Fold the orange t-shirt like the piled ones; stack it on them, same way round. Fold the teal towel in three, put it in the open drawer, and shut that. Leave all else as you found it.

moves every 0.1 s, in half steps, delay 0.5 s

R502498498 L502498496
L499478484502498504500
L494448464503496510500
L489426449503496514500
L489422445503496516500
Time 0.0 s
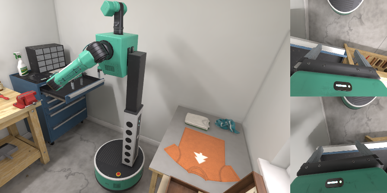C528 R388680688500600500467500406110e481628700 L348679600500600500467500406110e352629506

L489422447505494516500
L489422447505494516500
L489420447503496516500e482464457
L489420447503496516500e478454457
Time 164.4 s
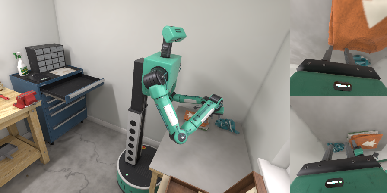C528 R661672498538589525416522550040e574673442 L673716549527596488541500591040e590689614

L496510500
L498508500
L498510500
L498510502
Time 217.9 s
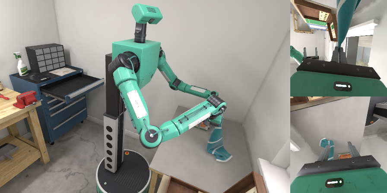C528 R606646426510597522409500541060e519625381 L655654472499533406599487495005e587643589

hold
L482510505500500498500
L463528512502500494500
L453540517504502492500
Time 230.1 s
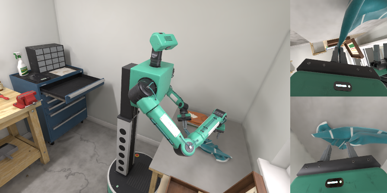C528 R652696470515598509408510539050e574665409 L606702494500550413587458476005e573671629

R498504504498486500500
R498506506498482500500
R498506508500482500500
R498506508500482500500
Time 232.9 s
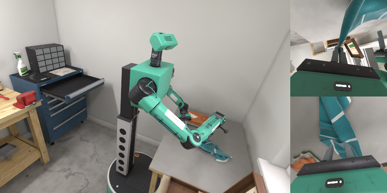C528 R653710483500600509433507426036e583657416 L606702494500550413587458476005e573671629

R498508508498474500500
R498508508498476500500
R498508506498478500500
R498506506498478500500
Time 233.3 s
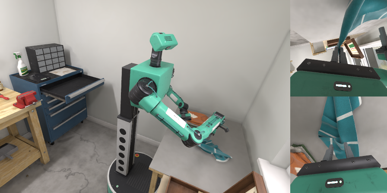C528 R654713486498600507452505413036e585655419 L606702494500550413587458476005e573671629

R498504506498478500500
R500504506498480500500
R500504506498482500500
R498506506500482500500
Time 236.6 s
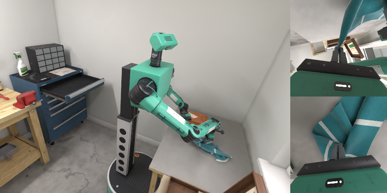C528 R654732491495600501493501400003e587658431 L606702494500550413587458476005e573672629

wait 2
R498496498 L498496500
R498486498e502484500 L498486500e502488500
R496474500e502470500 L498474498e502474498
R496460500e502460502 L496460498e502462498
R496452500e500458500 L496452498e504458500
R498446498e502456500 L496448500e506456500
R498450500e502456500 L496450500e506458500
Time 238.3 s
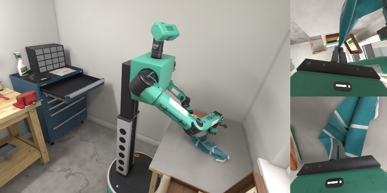C528 R654715490495600501493501400003e587641430 L606685495500550413588458476005e573656629

R496456500e500458502 L498456498e504458498
R496458498e502458502 L496458498e504458500
R498460498e500458504 L496462500e502458500
R498468498e500462508 L496470500e500460498
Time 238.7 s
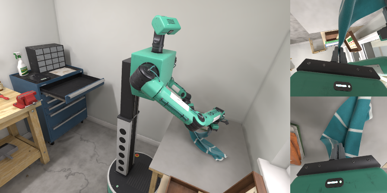C528 R654707490495600501493501400003e587633430 L606677495500550413587458476005e573647629

R496482500e500476508 L498482500e502472498
R496494500
hold
L498496498
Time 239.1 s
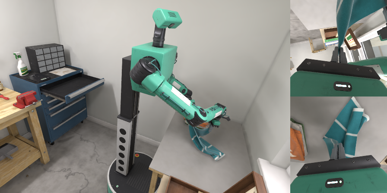C528 R654697490495600501493501400003e587624430 L606667494500550413588458476005e573638629

hold
hold
hold
hold
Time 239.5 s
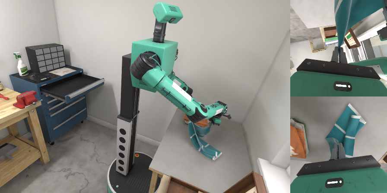C528 R654694490495600501493501400003e587619431 L606664495500550413588458476005e573633629

R495486488502508496500 L500494498500502496500
R491474475504514494500 L504490498500506494500
R490470469504516492500 L506486496500508492500
R488470469504516492500 L506486496500506492500
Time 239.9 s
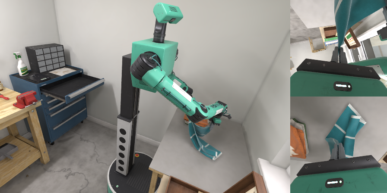C528 R654694490495600501493501400003e587619431 L606663494500550413587458476005e573633629

R488470471504518492500 L506484498500506492500
R490468471504520492500 L508484500501508490500
R490466469504520492500 L508482498501508490500
R488466465504520492500 L508482498501508490500
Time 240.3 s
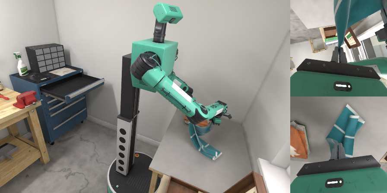C528 R653691488498600503488503401003e585619426 L606663495499550413586457474005e574632629

R488464463505522490500 L510482497501508490500
R488462463505524490500 L512480497501510490500
R486458463505526490500 L512478497501510488500
R488456461505526488500 L514478497501510488500
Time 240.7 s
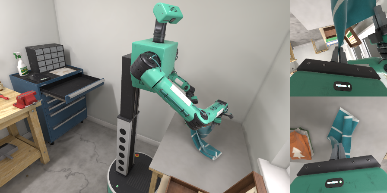C528 R652685482504600506476507403003e582620415 L609660494498550414582451470005e579631629

R488456459507528488500 L514476497501510488500
R486454459507528488500 L516474497501512486500
R486450457507530488500 L516472497499512486500
R488448457507532486500 L518470497499512486500
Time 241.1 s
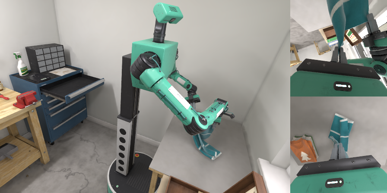C528 R650677474512599508461512409003e577620404 L611656494496551414576446465005e584629629

R486450459507532486500 L520470497501512486500
R486448461507532486500 L520468497501512486500
R488448459507534486500 L520468497501512486500
R488448459507534484500 L522468497501512486500
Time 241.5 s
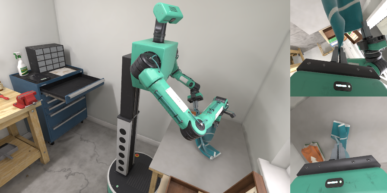C528 R648669467521597508447519418003e570620394 L615652493495552415570441460005e590626629

R488448463509532484500 L522466495501512488500
R486446465513532487500 L522464495500512492500
R486446469515530487500 L522464497500512496500
R483448473517530485500 L522464497500512498500
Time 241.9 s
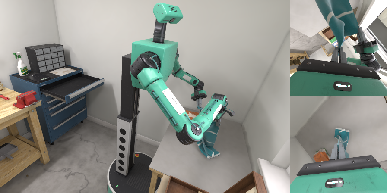C528 R645659458533594507432529433003e564619386 L619646493492552415559434454005e596623628

R479450473517528485500 L522464497502510498500
R477452475517528487500 L522464497502510498500
R477454477515528487500 L520464497500510498500
R477454481515526487500 L522464497500510498500
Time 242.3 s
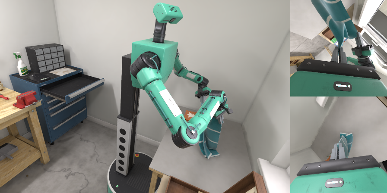C528 R643646449545589503420542456003e558620381 L625638492489554416548429448005e603620626

R475456483515524487500 L522466497502510498500
R475460485515524489500 L520466497502510498500
R477462485513522489500 L518468497500508498500
R477462487513522489500 L518468497500508498500
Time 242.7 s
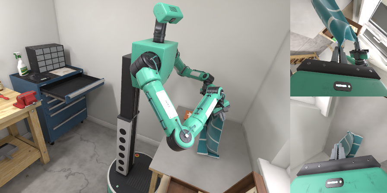C528 R640637444554584503419553476003e551621377 L630632492484555418544429444005e609618623

R477464489511520491500 L518470497500508500500
R476466491511520491500 L516472499502508500500
R478470493511518491500 L516474499502506498500
R480470493511518491500 L514474499500506498500
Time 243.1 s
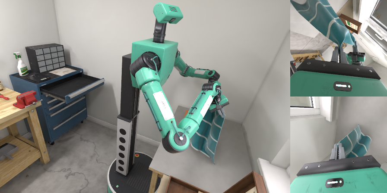C528 R634627440563578501422563500003e546622375 L636624492478556420538430440005e614617619

R480472493510516493500 L514474499500506498500
R480474493508516492500 L512474499500506498500
R480474493508516492500 L514476497500506498500
R482476495508514492500 L512478499500506498500
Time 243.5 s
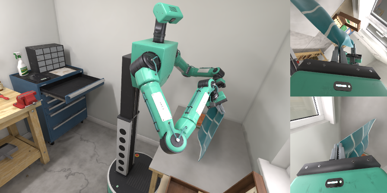C528 R630619438568573497428568517003e543624374 L640618491473556422535430438005e619616615

R488484497 L506486498
L500494500
hold
hold
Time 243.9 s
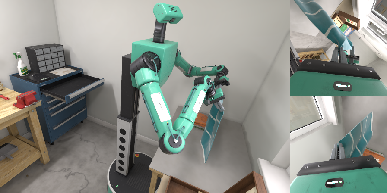C528 R626614436572569494436570531003e542625375 L644613491471556423531429437005e623615612

hold
hold
hold
R496498500500502498500
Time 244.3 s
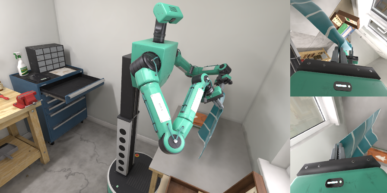C528 R624610436574567492440571537003e542626375 L646610491469557424529429436005e625614610

hold
hold
hold
hold
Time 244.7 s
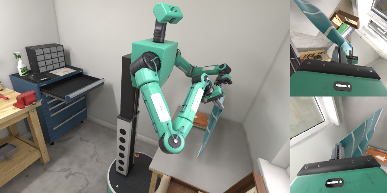C528 R624611436574567492440571537003e542626375 L646610491469557424529429436005e625614610

hold
hold
hold
hold
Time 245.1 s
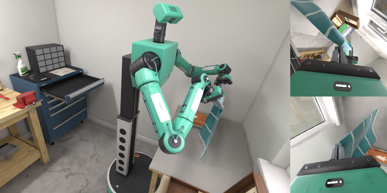C528 R624610436574567491441571537003e542626376 L646610491469557424529429436005e625614610

hold
hold
hold
hold
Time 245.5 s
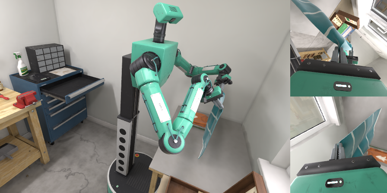C528 R624611436574567491441571537003e543626376 L646610491469557424529429436005e625614610

hold
hold
hold
hold
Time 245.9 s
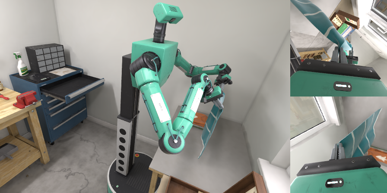C528 R624611436574567491441571537003e543626376 L646610491469557424529429436005e625614610

hold
hold
hold
hold
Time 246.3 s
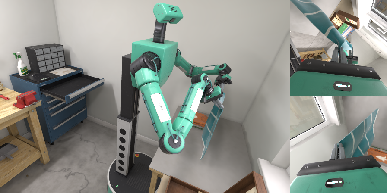C528 R624611436574567491441571537003e542626376 L646610491469557424529429436005e625614610

hold
hold
hold
hold
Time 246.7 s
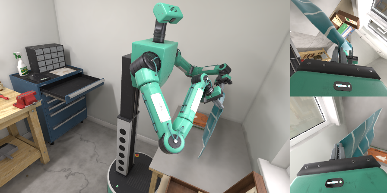C528 R624611436574567491441571537003e542626376 L646610491469557424529429436005e625614610

hold
hold
hold
hold
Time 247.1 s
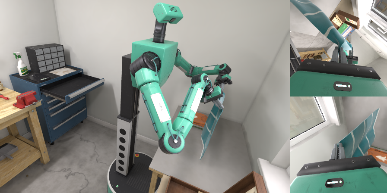C528 R624611436574567491441571537003e542626376 L646610491469557424529429436005e625614610

hold
hold
hold
hold
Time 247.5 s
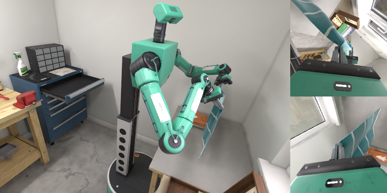C528 R624611436574567491441571537003e542626376 L646610491469557424529429436005e625614610

hold
hold
B496499500
B486496500
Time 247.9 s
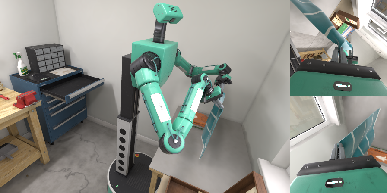C528 R624611436574567491441571537003e542626376 L646610491469557424529429436005e625614610

B471491500
B458487500
B449484500
B446483500
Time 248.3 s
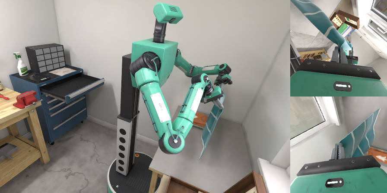C528 R624611436574567491441571537003e542626376 L646610491469557424529429436005e625614610

L498498500502500500500 B448483501
B456486501
L512504497 B468490500
B482495500
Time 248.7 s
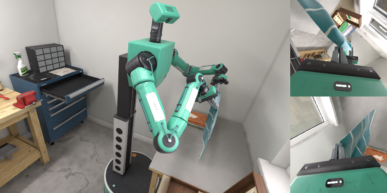C528 R614611437574567491440571537003e531626377 L636611492469556424530429436005e613614612

hold
hold
hold
hold
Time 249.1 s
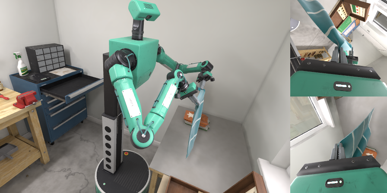C528 R589610440575566491441572537003e509626380 L610609495469557424529430435005e591614614

hold
hold
hold
hold
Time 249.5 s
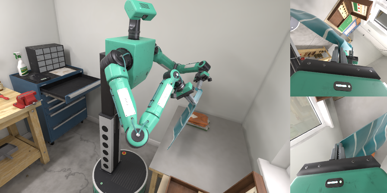C528 R586610440574566491441571537003e504626380 L607610495469557424530430435005e587614614

hold
hold
hold
R494504500e500508500 L494504500e502508496
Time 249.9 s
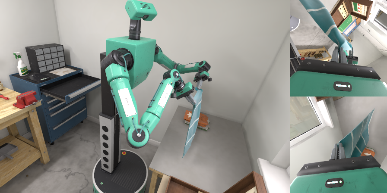C528 R586610441574566491441571537003e504626380 L607610496469557424530430435005e586614615

R496520500e500522500 L496520500e502524496
R498538500e498538500 L498538500e500538496
R498544500e496542500 L500544500e500544498
R498542500e498542500 L498540500e502542496
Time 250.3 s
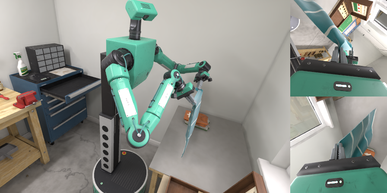C528 R586611441574567491440571537003e504626380 L608610495469557424530430435005e586614615

R496528500e504534500 L496528500e504536496
R494512500e504518500 L496512500e504520496
hold
hold
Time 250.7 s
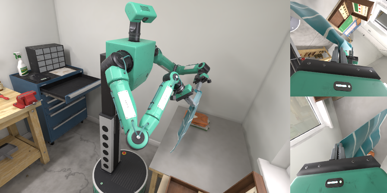C528 R586615441574567491440571537003e504630380 L607615496469557424530430435005e586618615

hold
hold
hold
hold
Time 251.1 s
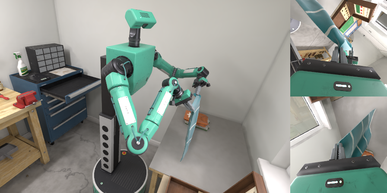C528 R586622441574567491440571537003e504637380 L608621495469557424530430435005e586625615

L496498502
R498502498500500502500 L498504502500502498500
R498514498498502508500 L502520504502504496500
R500524496495502512500 L508532506504506494500
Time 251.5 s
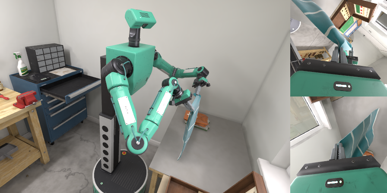C528 R586622441574567491440571537003e504637380 L608621495469557424530430435005e586625615

R502528496495504514500 L512536507504506494500
R504528494495504514500 L514534503502506494500
R504530492495502514500 L516534497502504494500
R509530490497502512500 L520534493504502492500
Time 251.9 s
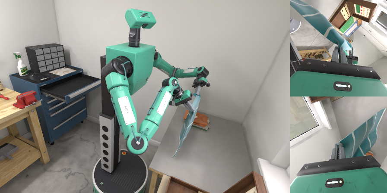C528 R586622441574567491440571537003e504637380 L608622496469557424529430435005e586625615

R517532487499500510500 L529534492504502492500
R527534483502500508500 L535532488504502492500
R535536478502502508500 L543534484504502492500
R544538474502500508500 L549536481505502490500
